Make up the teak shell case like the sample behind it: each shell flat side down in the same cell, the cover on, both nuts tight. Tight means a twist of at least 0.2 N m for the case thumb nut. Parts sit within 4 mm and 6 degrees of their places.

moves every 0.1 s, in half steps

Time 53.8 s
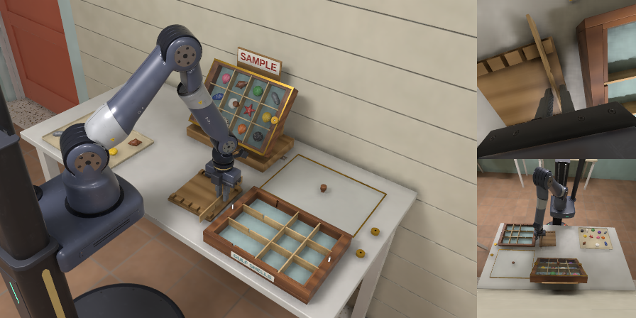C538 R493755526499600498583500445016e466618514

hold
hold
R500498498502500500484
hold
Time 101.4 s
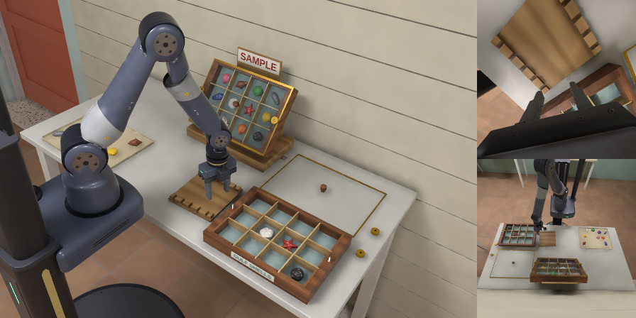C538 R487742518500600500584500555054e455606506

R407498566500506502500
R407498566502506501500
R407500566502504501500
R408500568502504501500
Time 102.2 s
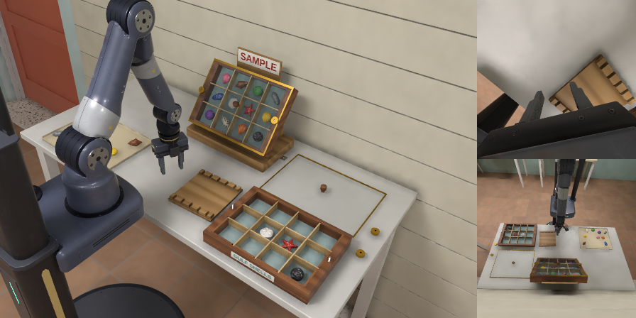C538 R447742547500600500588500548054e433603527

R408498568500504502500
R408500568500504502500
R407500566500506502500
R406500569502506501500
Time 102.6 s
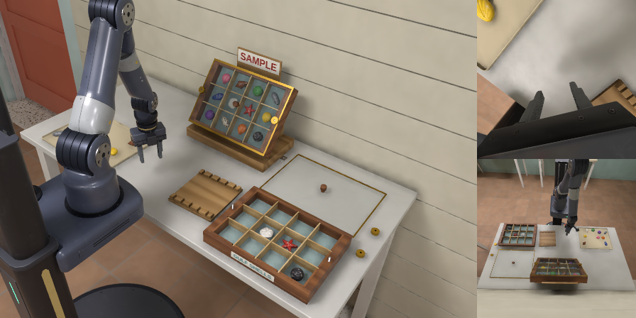C538 R427742561500600500590500544054e419603535

R406500569502506501500
R408498568500504502500
R408498568500504502500
R408500568500506502500
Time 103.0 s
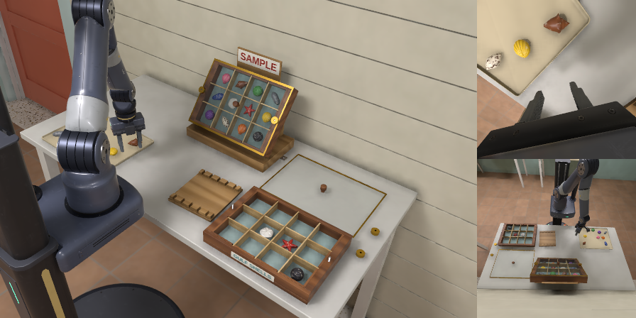C538 R407742575501600500591499541054e405606541

R409500566501506504500
R418504559501504504500
R432510550500504502500
R457518533
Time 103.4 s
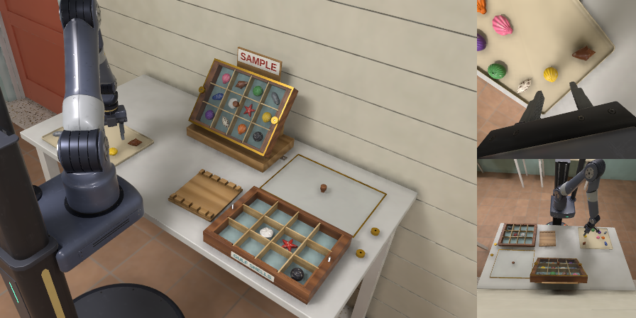C538 R389744588500600500593500537054e395611547

R481522515
R497516503
hold
hold
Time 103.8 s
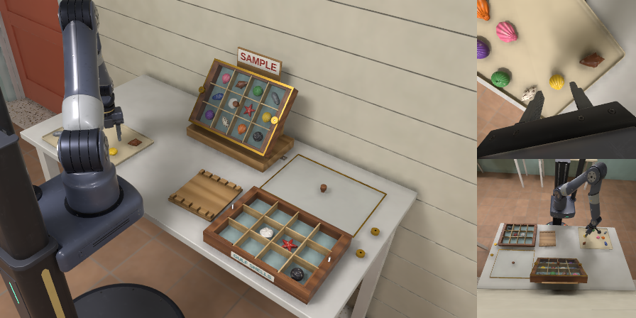C538 R387747590500600500593500537054e393614550

hold
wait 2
R503498497
hold
hold
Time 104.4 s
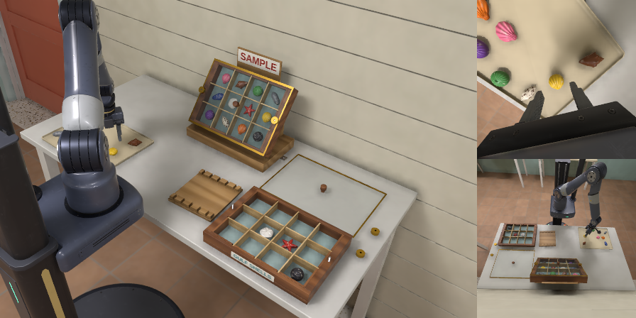C538 R387747590499600500593500537054e394614550

hold
R502512500
R502528500500502500500
R501546498500504500500
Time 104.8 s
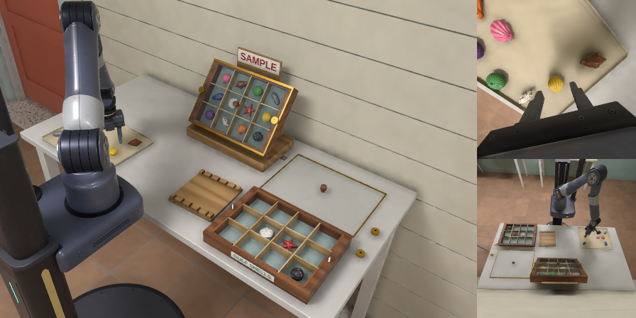C538 R387751590499600500593500536054e393616552

R501554498500504500500
R501544498500504500500
R501526498
R501510498
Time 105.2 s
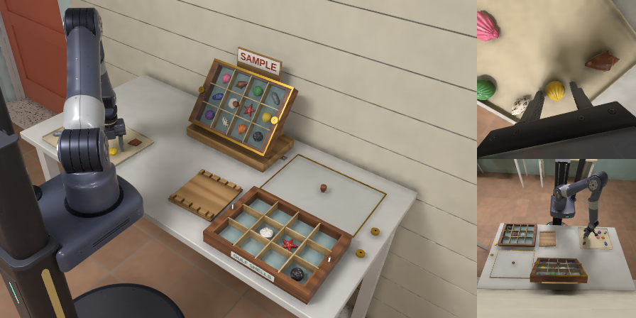C538 R388760590500600500594500534054e393623557

hold
hold
R501498498502500500479
hold
hold
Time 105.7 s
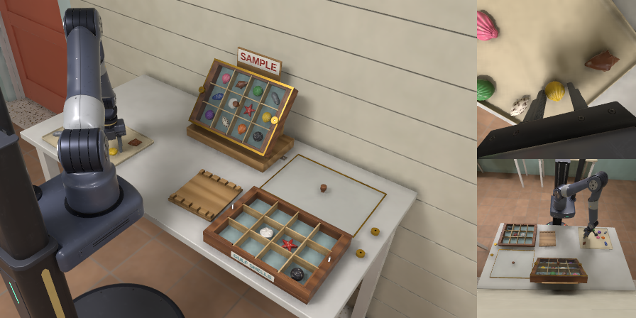C538 R388760590500600501594500534040e392623557

hold
hold
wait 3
R500480498
R501456498
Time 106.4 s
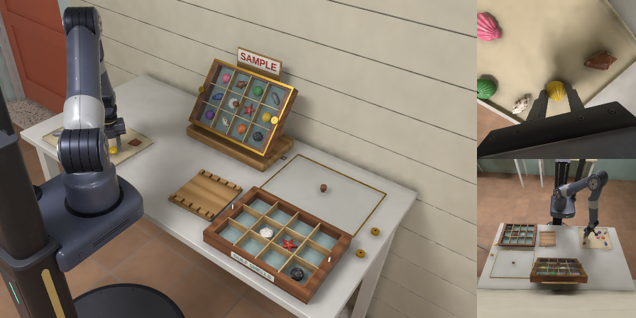C538 R388757590500600501594500534037e393622556

R509432494
R521420485
R543434467500502500500
R568462450
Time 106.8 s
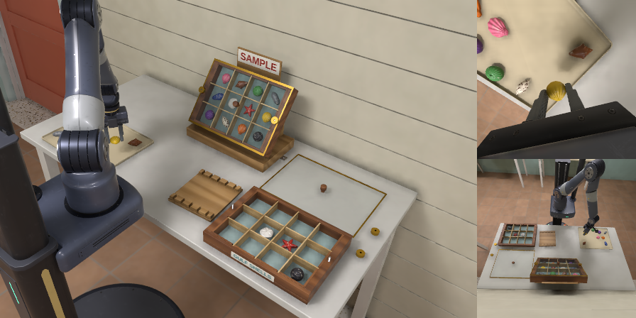C538 R394743585500600501594500533037e397610546

R584486440498504500500
R589496437
R592500432500502500500
R592500432500502498500
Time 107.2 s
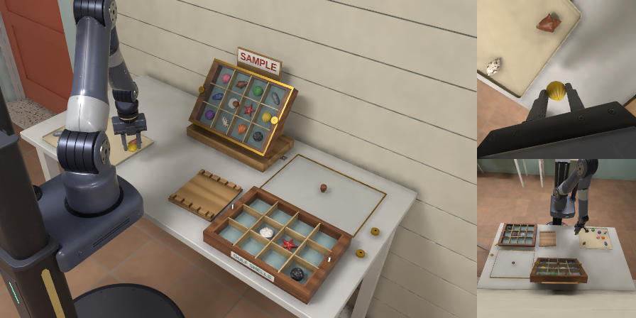C538 R413742571499600501595501531037e408605540

R593498434500504498500
R593498434500504498500
R594500431
R592500432500502498500
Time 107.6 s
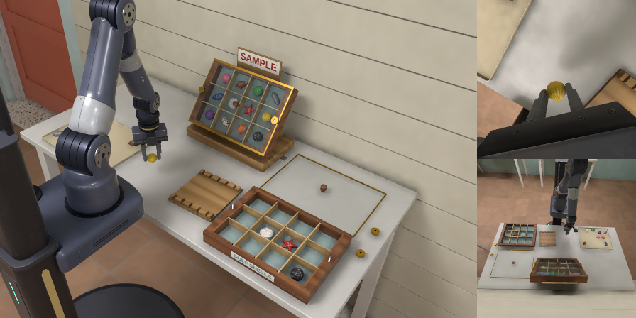C538 R433742557499600501596501529037e422603533

R591500434500504498500
R593500434500504498500
R593500434
R593500434500502498500
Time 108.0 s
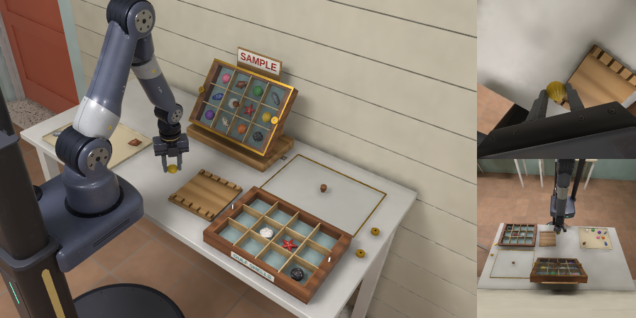C538 R452742543499600501596501527037e435602525

R593500434500504498500
R595500433
R593500434498502499500
R592500432498504499500
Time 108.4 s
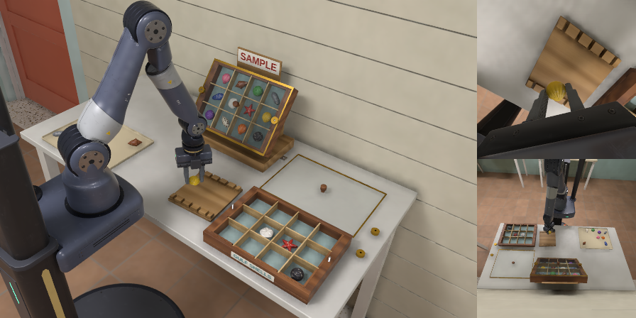C538 R472742529499600501597501525037e447604514

R593498434
R593498434500502498500
R593500434498504499500
R593500434
